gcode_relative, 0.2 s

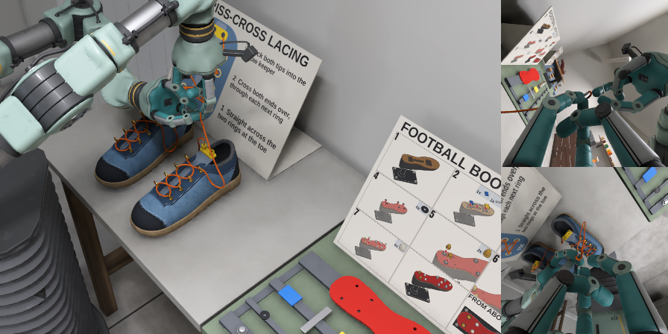R 566 18 293, -1 1 -100, -67 -74 -1, 21, tips 0 28 101, 12 7 147, -12 7 146. L 560 42 256, 66 -71 26, 4 38 93, 13, tips 0 -28 102, 4 -6 145, -5 -6 145. Base. Camera 533 -887 1000, 10 71 -70, 99 -14 0

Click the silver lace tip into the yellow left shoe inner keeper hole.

T1 G91 G1 X-2.3 Y-12.6 Z-6.6 A2.5 B0.4 C4.5 S20.7
T2 G91 G1 X5.5 Y-1.9 Z-4.8 A8.3 B0.1 C-3.2 S24.6
